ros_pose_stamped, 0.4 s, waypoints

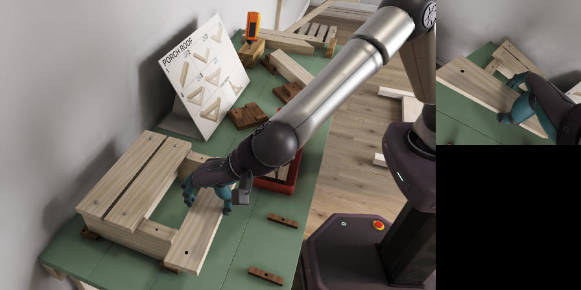R 648 245 146, 2 -1 -100, 96 -29 3, 65, tips 15 7 124, 24 87 126, 6 87 125, -10 42 56, -22 41 51. Base. Camera 608 679 721, 3 -74 -67, -100 -5 0
pose: {position: {x: 0.6479, y: 0.2454, z: 0.1457}, orientation: {x: 0.804, y: 0.595, z: 0.007, w: 0.010}}
gripper: {position: 0.0646}
thumb: {thumb_x: 0.0150, thumb_y: 0.0071, thumb_z: 0.1244}
index: {index_x: 0.0236, index_y: 0.0866, index_z: 0.1255}
middle: {middle_x: 0.0062, middle_y: 0.0868, middle_z: 0.1252}
ring: {ring_x: -0.0101, ring_y: 0.0422, ring_z: 0.0559}
little: {little_x: -0.0219, little_y: 0.0414, little_z: 0.0508}
base: {forward: 0.0000, left: 0.0000, turn_left: 0.000}

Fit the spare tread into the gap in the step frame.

pose: {position: {x: 0.7075, y: 0.1805, z: 0.1441}, orientation: {x: 0.816, y: 0.578, z: 0.001, w: -0.002}}
gripper: {position: 0.0499}
thumb: {thumb_x: 0.0160, thumb_y: 0.0304, thumb_z: 0.1222}
index: {index_x: 0.0227, index_y: 0.0743, index_z: 0.1252}
middle: {middle_x: 0.0061, middle_y: 0.0755, middle_z: 0.1242}
ring: {ring_x: -0.0105, ring_y: 0.0417, ring_z: 0.0563}
little: {little_x: -0.0211, little_y: 0.0406, little_z: 0.0512}
